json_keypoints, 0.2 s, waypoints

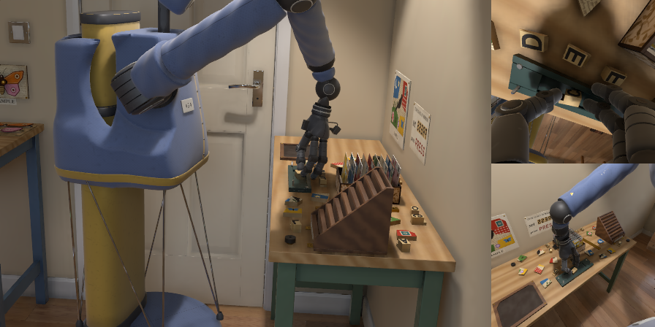R 539 -12 856, -19 -13 -97, 57 -82 0, 42, tips 0 -30 176, 15 40 178, -15 28 178. Base. Camera 824 -1874 1414, -24 93 -28, 97 26 3
{"arm": {"points": [562.0, 3.1, 973.3, 521.5, 13.2, 856.6, 556.7, -37.7, 856.3], "thumb": [0.0, -30.2, 176.5], "index": [15.2, 40.1, 177.9], "middle": [-15.2, 28.3, 177.7]}, "base": [0.0, 0.0, 0.000]}

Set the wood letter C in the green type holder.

{"arm": {"points": [561.8, 2.6, 967.2, 521.7, 12.8, 850.5, 556.7, -37.8, 850.2], "thumb": [0.0, -30.1, 176.5], "index": [15.2, 40.2, 177.9], "middle": [-15.2, 28.2, 177.8]}, "base": [0.1, 0.2, 0.000]}
